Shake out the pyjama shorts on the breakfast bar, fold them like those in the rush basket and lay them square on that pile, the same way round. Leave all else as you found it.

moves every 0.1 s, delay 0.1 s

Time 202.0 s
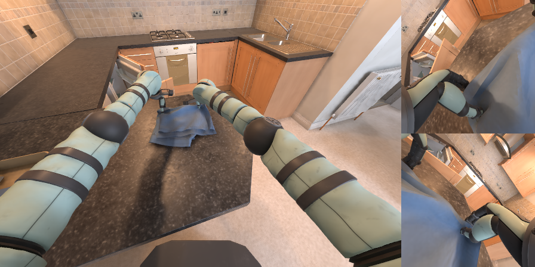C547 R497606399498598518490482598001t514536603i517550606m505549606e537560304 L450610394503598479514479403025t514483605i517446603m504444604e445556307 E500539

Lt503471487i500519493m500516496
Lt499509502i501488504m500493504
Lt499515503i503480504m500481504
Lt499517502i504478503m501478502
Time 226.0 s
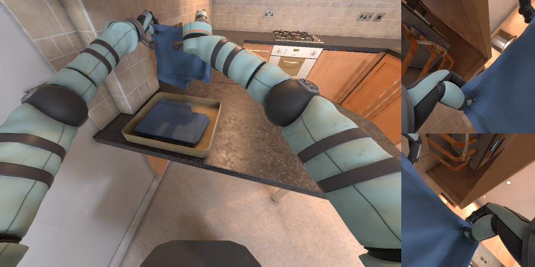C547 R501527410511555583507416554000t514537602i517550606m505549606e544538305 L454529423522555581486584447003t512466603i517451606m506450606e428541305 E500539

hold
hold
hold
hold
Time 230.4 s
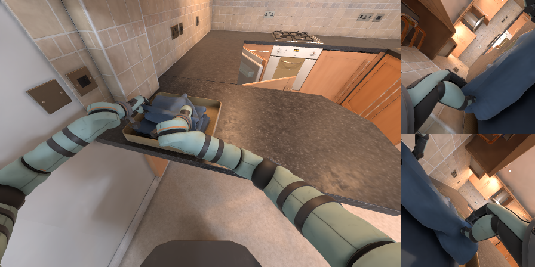C547 R487592354511586550517448584000t514536603i517550606m505549606e547591295 L441592370514585550477552418003t512467603i517452605m506450606e384580272 E500539

R498507488496500501500 L498507488496500501500
R499506488496500501500 L498506488496500501500
R499505488496500501500 L498505488497500501500
R498504488497501501500 L498503487497500501500
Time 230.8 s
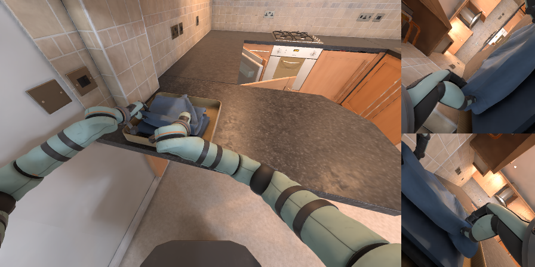C547 R486595349509589545518454587000t514536603i517550606m505549606e545595292 L440595365513588545476547415003t512467603i517452605m506451605e382579268 E500539

R498502488497501501500 L497502487497500501500
R498501488497500500500 L497501488497500501500
R499500492 L499500492498500501500
R501499496
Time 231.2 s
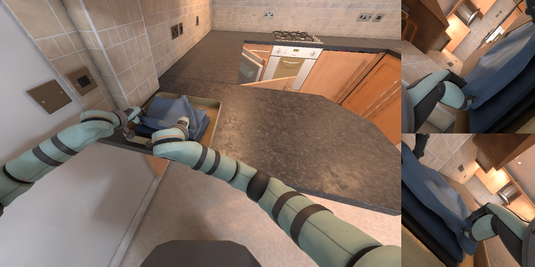C547 R485597345509591542518458589000t514536603i517550606m505549606e543598289 L439597360512590541476543413003t512467603i517452605m506451605e380578266 E500539

hold
hold
hold
hold
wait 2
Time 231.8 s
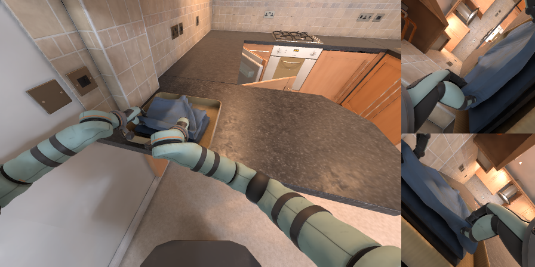C547 R485597344509591541518458589000t514536603i517550606m505549606e543598289 L438597360512590541475543413003t512467603i517452605m506451605e380578266 E500539

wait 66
R502498499499500501500 L501498500499500500500
R503498499499499501500t503525486i499478490m499489494 L501498500498499501500t504472486i499521490m499512495
R502498498499498500500t500509496i500490496m499496497 Lt502488495i500508496m498504497
R502499498498499500500t499495501i500498499m499500499 L502498498499499500500t501502500i500499499m498500499
R502499498498499500500t499488502i500505500m500506500 L501499498498499500500t500508501i500493500m498494500
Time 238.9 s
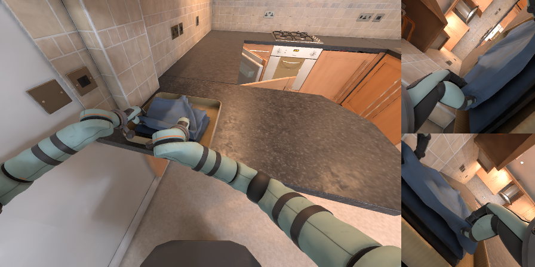C547 R485597344508591540517459590002t514535603i518550606m504549605e544598289 L439597360511591540476541412005t512468604i518452605m504450605e380577267 E500539

R501499497498499500500t498492502i500502500m500502500 L501499498498499501500t500505501i500497500m499498500
R501498497498499501500t499488501i500508500m500507500 L501498498498499501500t500509500i500492500m499493500
R501497498497498501500t499497500i500502500m500502500 L501497497497499501500t500505500i500497500m500496500
R501497498496498501500t500494499i500506500m500506500 L501496497496499501500t501510500i500493500m500490500
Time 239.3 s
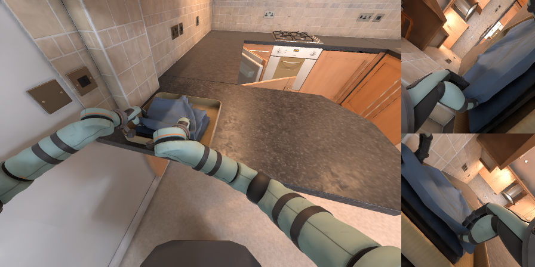C547 R485597344507593537516462591018t512523605i518554605m504554605e544598289 L439597360509593537477538410019t512477604i518445605m503445605e380576268 E500539

R501496497496499501500t500500499i500501500m500501500 L501496497496499501500t500502500i500498500m500497500
R501496497496499501500t500495500i500506500m500506500 L501496497496499501500t500505500i500494500m500494500
R501496497496499501500t500499500i500502500m500502500 L501495497496500501500t500501500i500497500m500499500
R501496497496499500500t500493500i500507500m500507500e499497502 L501495497496500501500t500505500i500494500m500495500
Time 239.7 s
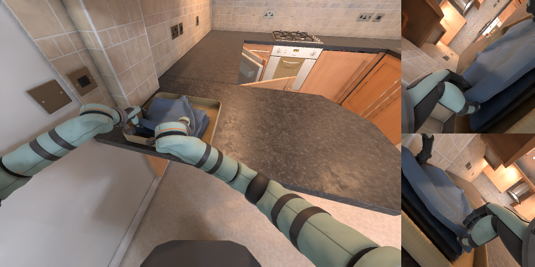C547 R485596343505595531514469594026t512520604i518559605m504559605e542599288 L438596359508595531478532408030t513483604i518440605m503439605e380573270 E500539

R501496496497498500500t500498500i500501500m500501500 L501496497496499501500t500502500i500498500m500499500
R501496496497499501500t500493500i500506500m500506500 L500496497497499501500t500506500i500494500m500494500
R501496496496499501500t500498500i500501500m500501500e499497502 L500496496497499501500t500502500i500498500m500498500
R501495496497499500500t500493500i500507500m500507500e501495504 L501495495497499501500t500506500i500494500m500493500
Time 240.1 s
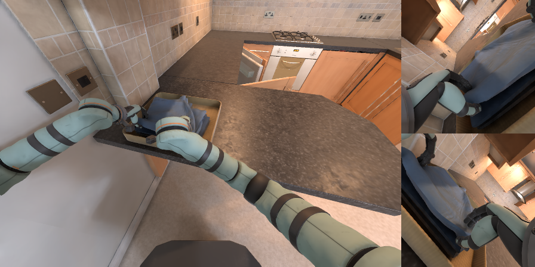C547 R485595341503597526513474596035t512515604i518563606m504563605e541598289 L438595358506596526478526406039t513487605i518435605m503435605e380571271 E500539

R501495496497499500500t501499500i500501500m500502500e501496504 L501495495497499501500t500502500i500498500m500498500
R501496495496498501500t501494500i500506500m500507500e500497503 L501495495496499501500t500507500i500493500m501494500
R501496495497498501500t500499500i500501500m500501500e500497502 L501496496496499501500t500502500i500498500m501499500
R501496496497499501500t500493500i500507500m500506500e500496502 L501496495497499501500t500507500i500493500m500494500
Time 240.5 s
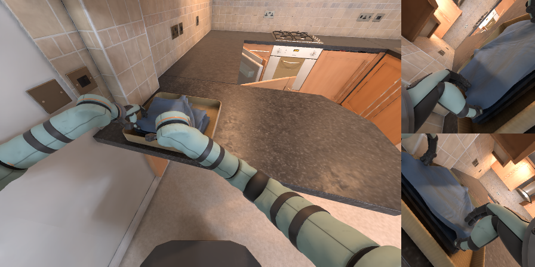C547 R485594340502598521510479597044t513511604i518568606m504568605e541597289 L438594356504598520480521404049t512491605i518430605m503430605e381569272 E500539

R501497495497499500500t500493500i500507500m500507500e500496502 L501497494497499501500m500495500
R500498494498499500500t500493500e501498502 L500498493i500496500
R500498493499499500500e501499502 L500498492499499500500
R500499493499499500500e501499502 L499499492499499500500
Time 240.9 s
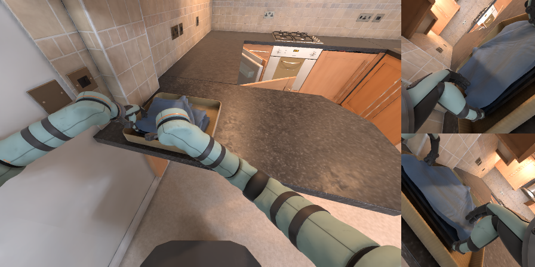C547 R485594338502598517509483598058t513504605i518575606m504575605e541596290 L438594353503598517481517403059t512497605i518424605m504425605e380567271 E500539

R500499493e501499501 L499499492
R500500493499500500500e501499501 L500499492499500500500
R499500493e501499501 L500499492
R499500493e501499501 L500500493499500501500
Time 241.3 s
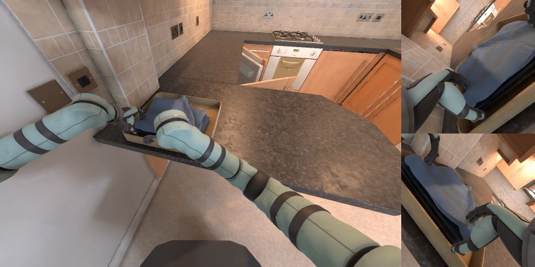C547 R484594335502599516508484598060t513503605i518575606m504576605e541596290 L437594351503599516481516403060t512497605i518424605m504424605e379567270 E500539

R500501494499500500500e502499501 L500501493
R500502495e503499502 L500502493
R500502495e503499502 L500503493499500500500
R500503495499500501500e502500501 L500503494
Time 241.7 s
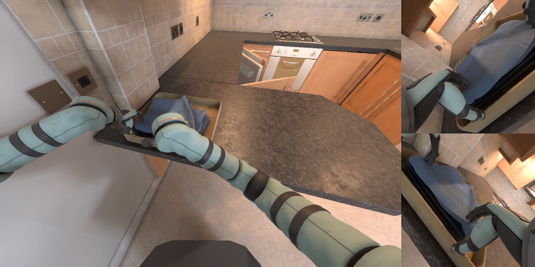C547 R483595333502599515508485598060t513503605i518575606m504576605e542596290 L437595348503599515481515403060t512497605i518424605m504424605e377566268 E500539

R500503495e502500500 L500502494
R501503496 L500502495
R501503497 L500503496
R501502498 L500503497
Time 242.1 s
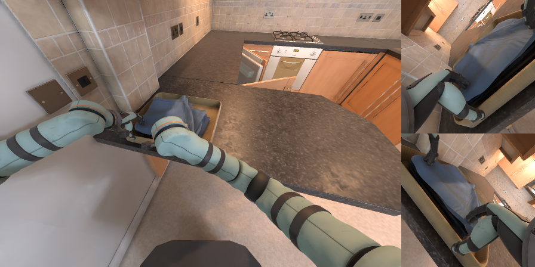C547 R483598332501599514508486599060t513503605i518575606m504576605e543597289 L436597346503599514481514403060t512497605i518424605m504424605e377567266 E500539

R501501498 L500502497
R501501498 Lm500501500
L501500499
R501499499
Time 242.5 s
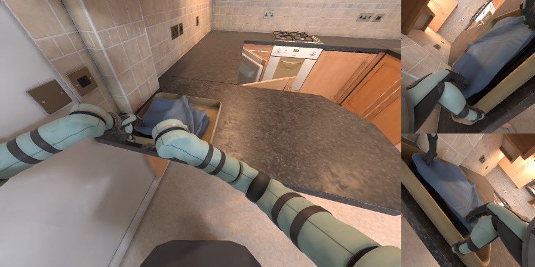C547 R483599331501599514508486599060t513503605i518575606m504576605e543598289 L436599345503599514481514403060t512497605i518424605m504424605e376567266 E500539

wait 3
Lm499502500
R500498499
R500499500
R500499500
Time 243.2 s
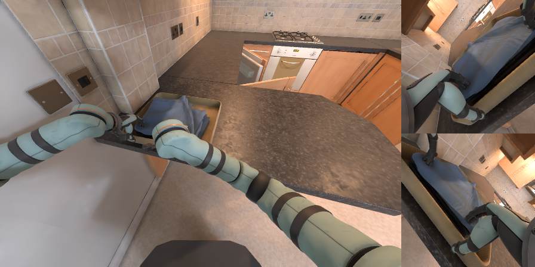C547 R483599332501599514508486599060t513503605i518575606m504576605e543597290 L436599345503599514481514403060t512497605i518424605m503424605e376567266 E500539

hold
hold
Lm500501500
hold
hold
Lm501502500
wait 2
Lm500501500
R501497498 L501497498
R501490499 L501490499
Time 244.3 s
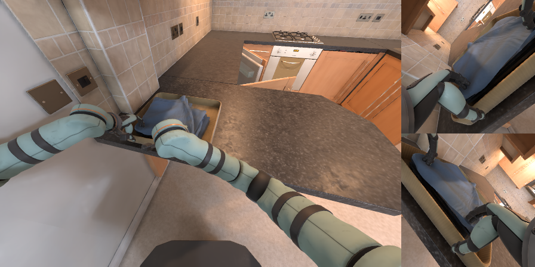C547 R483599332501599514508486599060t513503605i518575606m504576605e543597290 L436599345503599514481514403060t512497605i518424605m504425605e376567266 E500539

R501482499e494493504 L501482500
R502480500e496489507 L501480500m499500500
R502482501500498500500e499489508 L502482500m500499500
R501486502501495500500e510484514 L502485503m500499500
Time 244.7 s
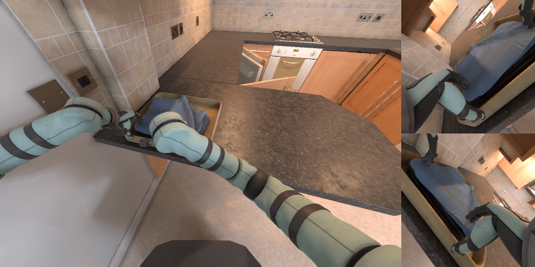C547 R483592332501599514508486599060t513503605i518575606m504576605e541594291 L436592346503599514481514403059t512497605i518424605m503425605e376563267 E500539

R501488504501492500500e521476521 L502488505
R502489508501489500500e527470523 L502488508501500500500
R502490511501488500500e526471520 L502489512501499500500
R501490514501487500500e522477514 L502490515501499500500
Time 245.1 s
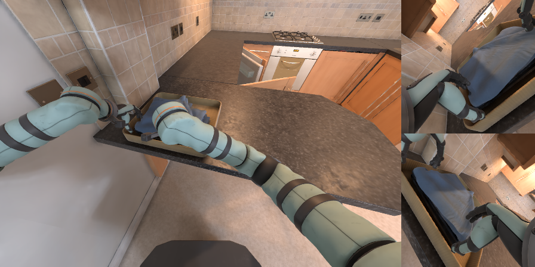C547 R483588335500599516494484599060t513503605i518575606m504576605e551583300 L436587349503599515482515403060t512497605i518424605m504425605e378562270 E500539

R500491517501486501500 L501491517502499500500
R500492518501486501500 L501491518
R501492518501486501500 L502492518502500500500
R501493518500486501500 L502492517
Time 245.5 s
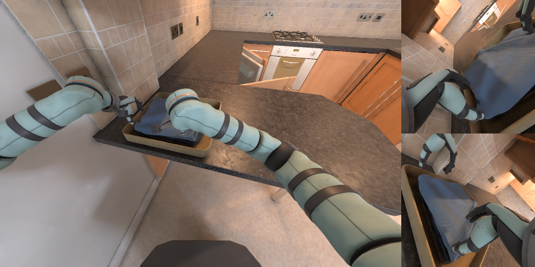C547 R482585343496599516474483595060t513503605i518575606m504576605e557577303 L436584357503599516483516403060t512497605i518424605m504425605e382563276 E500539

R501494519500487500500 L502492516502500500500
R501494518501487500500 L501493515
R501495517501488501500 L501494514
R501496516500489501500 L501494513502499499500
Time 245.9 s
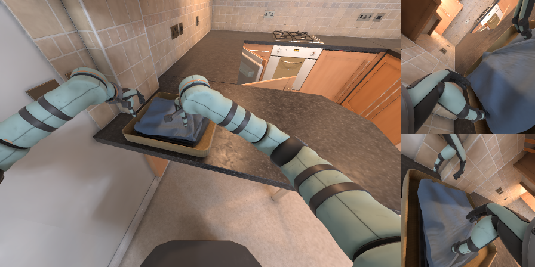C547 R482583352493599516456483588060t513503605i518575606m504576605e560574304 L436582365503598518483518403060t512497605i518424605m504425605e385563280 E500539

R501496515500489500500 L501495512
R501497514500491500500 L501496511501500500500
R501497513500492501500 L502496510
R500498512501492501500 L501496509501500500500
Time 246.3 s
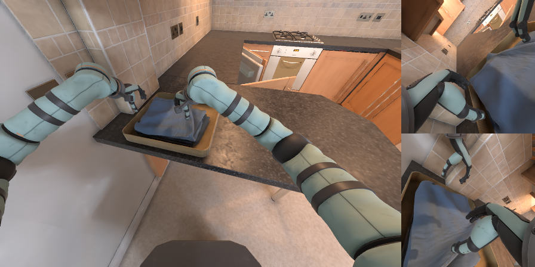C547 R482582358491599514444483581060t513503605i518575606m504576605e560573304 L437581370504598519483520403060t512497605i518424605m504425605e387563282 E500539

R501498510501493500500 L501497508
R501498506 L501497504501500500500
R501498501500499500500
hold
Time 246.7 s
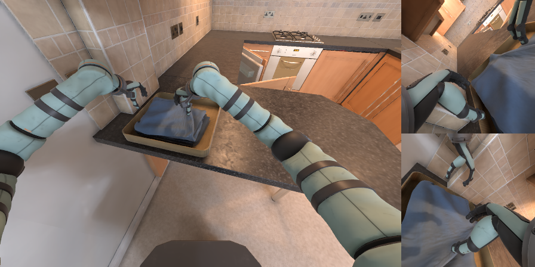C547 R481582363489599513437483575060t513503605i518575606m504576605e559571305 L437580374504598520483520404060t512497605i518424605m504425605e389563284 E500539

hold
B501500500
B507498500
L501499500 B520493500
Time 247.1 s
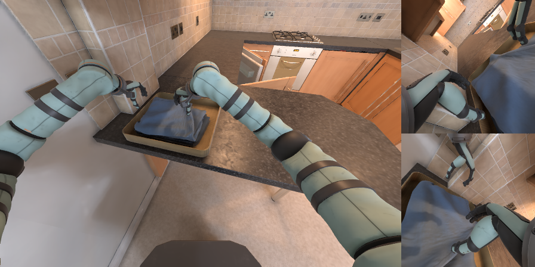C547 R481581363489598513436483575060t513503605i518575606m504576605e560571306 L437580374504598520483521404060t512497605i518424605m504425605e390563286 E500539

B533489500
B542486500
B548484500
B549484501
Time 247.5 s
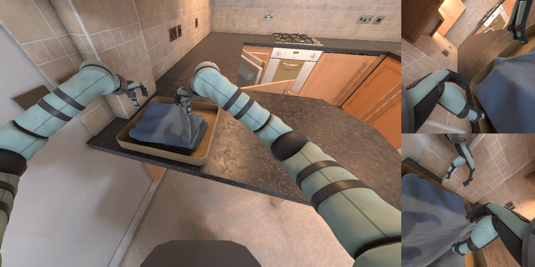C547 R482582364489599513437483575060t513503605i518575606m504576605e561571308 L437580375504598520483521404060t512497605i518424605m504425605e391564289 E500539

B545486501
B536488500
B524492500
B510497500
